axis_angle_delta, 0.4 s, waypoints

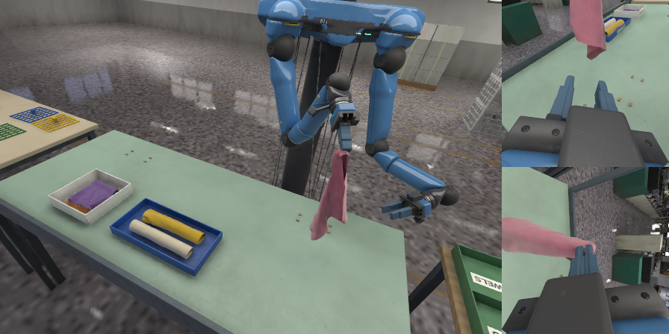R 521 4 477, 81 11 -57, 58 -5 81, 2. L 498 243 222, 29 -92 -25, -94 -21 -28, 35. Base. Camera 1165 -246 824, -81 -3 -58, -9 99 8

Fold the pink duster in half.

right position: -0.1 -0.4 0.0; rotation: 0.86 -0.39 0.33 0.2; gripper: 0.0
left position: -0.1 -0.3 0.1; rotation: 0.98 -0.16 0.07 0.2
base: -2.2 -8.5 -6.1
